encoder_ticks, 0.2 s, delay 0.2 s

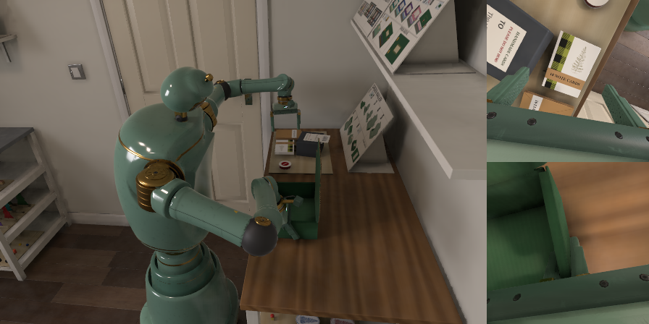R joints 94 25 -104 122 77 -102 135, 468 -67 19, 48 0 -88, 0 -100 0, 9. L joints 118 92 -102 93 135 -112 -42, 408 548 127, 3 -15 -99, -99 -17 -1, 110. Torso joints 238. Base. Camera 485 -972 845, -16 85 -51, 99 15 -7
3112,2338,864,3436,2927,884,3583,9,3391,3100,888,3109,3583,775,1564,110,238,0,0,2048

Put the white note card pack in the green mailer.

3107,2337,859,3436,2915,882,3590,0,3375,3076,898,2993,3595,729,1392,110,238,0,0,2048
